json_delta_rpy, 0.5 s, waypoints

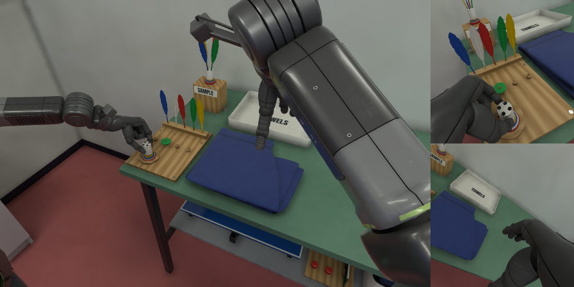R 454 -242 332, 0 0 -100, 100 0 0, 96, tips 15 -12 123, 21 106 124, 4 106 125, -13 107 122, -28 104 102. L 499 175 55, 3 -42 -91, -100 -4 -2, 9, tips 17 -31 124, 15 -65 125, 6 -45 62, -10 -43 56, -22 -41 51. Base. Camera 82 -363 608, 64 42 -64, 54 -84 -1

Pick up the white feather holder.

{"right": {"position": {"x": 1.0, "y": 0.5, "z": 0.0}}, "left": {"position": {"x": -1.3, "y": -1.1, "z": -6.1}, "rotation": {"roll": 0.1, "pitch": 0.5, "yaw": 0.0}, "grip": 0.00, "thumb": {"thumb_x": 0.3, "thumb_y": -35.8, "thumb_z": -16.9}, "index": {"index_x": 7.6, "index_y": 37.0, "index_z": -18.7}, "middle": {"middle_x": 0.0, "middle_y": -0.1, "middle_z": 0.0}, "ring": {"ring_x": -0.1, "ring_y": -0.3, "ring_z": -0.3}, "little": {"little_x": 0.4, "little_y": 0.0, "little_z": 0.0}}, "base": {"forward": 0.1, "left": 0.1, "turn_left": 0.0}}
